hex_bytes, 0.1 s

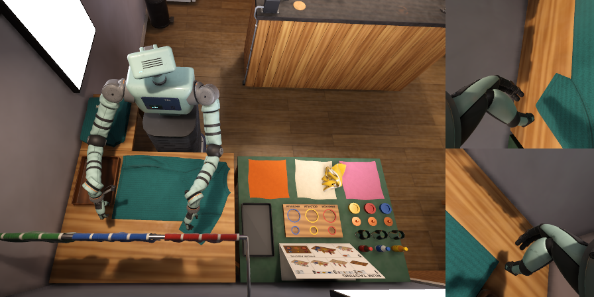R -555 1339 168, 0 100 3, -1 3 -100, 37, tips 13 14 104, 18 64 105, 3 64 105. L -95 1337 111, 31 94 -16, 55 -4 84, 37, tips 12 -14 104, 18 -64 105, 3 -65 105. Base. Camera 1495, 4 93 37, 100 -4 0

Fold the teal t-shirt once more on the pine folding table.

7FE7FF8648008008008958008008008008008008008008008277FF863800800800887800800800800800800800800800800800800
